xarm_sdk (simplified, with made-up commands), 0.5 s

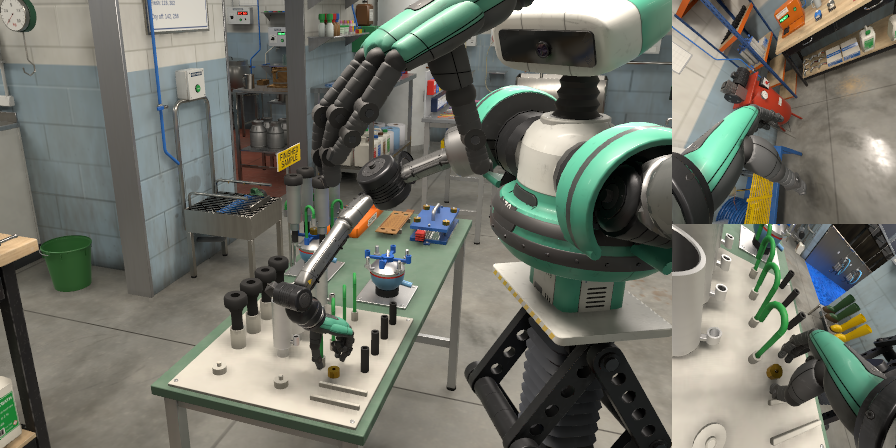R 370 -266 44, -1 -1 -100, -84 -55 1, 43, tips 15 18 124, 24 75 126, 7 75 126, -10 40 66, -21 39 59. L 382 459 668, 0 1 -100, -100 0 0, 96, tips 15 12 123, 21 -106 124, 4 -106 125, -13 -107 122, -28 -104 102. Base. Camera 486 902 780, -11 -94 -34, -99 11 -1
right.set_servo_cartesian([370.3, -265.9, 44.0, 179.3, -0.1, -56.7])
right.set_gripper_position(376)
right.move_thumb(14.6, 17.8, 124.4)
right.move_index(23.6, 75.4, 125.5)
right.move_middle(6.8, 75.1, 125.8)
right.move_ring(-10.2, 39.9, 66.0)
right.move_little(-21.5, 39.0, 59.4)
left.set_servo_cartesian([382.1, 458.6, 668.4, 179.9, 0.3, -90.1])
left.set_gripper_position(850)
left.move_thumb(15.0, 12.0, 123.1)
left.move_index(21.1, -105.7, 124.2)
left.move_middle(4.0, -106.2, 125.3)
left.move_ring(-12.6, -106.9, 121.5)
left.move_little(-28.2, -104.4, 102.2)
base.move(0.0, 0.0, 0.0)

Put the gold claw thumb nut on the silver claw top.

right.set_servo_cartesian([367.0, -267.6, 38.3, 179.5, -0.1, -57.2])
right.set_gripper_position(327)
right.move_thumb(14.6, 20.7, 124.4)
right.move_index(23.6, 73.4, 125.5)
right.move_middle(5.8, 72.1, 124.8)
right.move_little(-21.6, 39.1, 59.9)
left.set_servo_cartesian([381.8, 458.2, 668.5, 179.9, 0.3, -90.1])
base.move(0.0, 0.1, 0.0)
